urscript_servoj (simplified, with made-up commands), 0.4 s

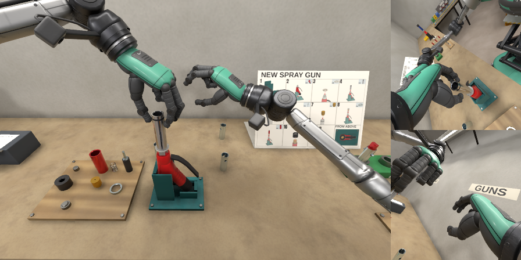R joints 66 35 -43 91 122 -26 -58, 647 4 1011, 41 76 -49, 25 43 87, 45, tips 15 17 124, 23 77 125, 6 77 125, -10 40 66, -22 39 59. L joints 123 41 -92 87 133 -80 -56, 511 81 1010, 1 1 -100, 22 98 1, 31, tips 15 -24 124, 24 -70 125, 6 -70 125, -10 -40 66, -21 -38 58. Torso joints 154. Base. Head 0 22. Camera 202 0 1207, 80 0 -59, 0 -100 0
right: servoj([1.1471, 0.6053, -0.7588, 1.5921, 2.1365, -0.4458, -1.0210])
right: rq_move(135)
right: set_thumb([0.015, 0.017, 0.124])
right: set_index([0.023, 0.077, 0.125])
right: set_middle([0.006, 0.077, 0.125])
right: set_ring([-0.010, 0.040, 0.066])
right: set_little([-0.022, 0.039, 0.059])
left: servoj([2.1442, 0.7202, -1.6057, 1.5175, 2.3277, -1.3934, -0.9697])
left: rq_move(173)
left: set_thumb([0.015, -0.024, 0.124])
left: set_index([0.024, -0.070, 0.125])
left: set_middle([0.006, -0.070, 0.125])
left: set_ring([-0.010, -0.040, 0.066])
left: set_little([-0.021, -0.038, 0.058])
set_torso([0.154])
set_base([0.000, 0.000, 0.0000])
set_head([0.0004, 0.3885])

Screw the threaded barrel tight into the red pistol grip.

right: servoj([1.1417, 0.6011, -0.7561, 1.5856, 2.1391, -0.4492, -1.0290])
right: rq_move(134)
right: set_index([0.024, 0.077, 0.125])
right: set_little([-0.021, 0.039, 0.060])
left: servoj([2.3793, 0.8887, -1.8044, 1.9035, 1.9126, -1.0139, 0.0786])
left: set_index([0.023, -0.071, 0.125])
left: set_little([-0.021, -0.039, 0.059])
set_torso([0.155])
